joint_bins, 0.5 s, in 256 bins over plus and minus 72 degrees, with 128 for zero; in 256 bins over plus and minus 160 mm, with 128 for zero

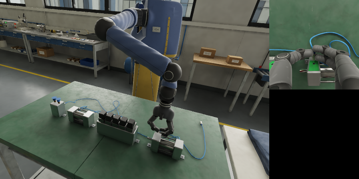R joints 84 28 -105 79 -71 -2 85, 865 -173 898, 1 0 -100, 56 83 0, 0, tips 0 -14 159, 15 4 160, -15 13 161. Torso joints 852. Base. Camera 1444 -451 1473, -87 17 -46, 15 99 8

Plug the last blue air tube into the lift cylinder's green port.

128 127 128 122 128 130 124 0 128 130 127 128 127 127 128 128 128 128 128 128 128
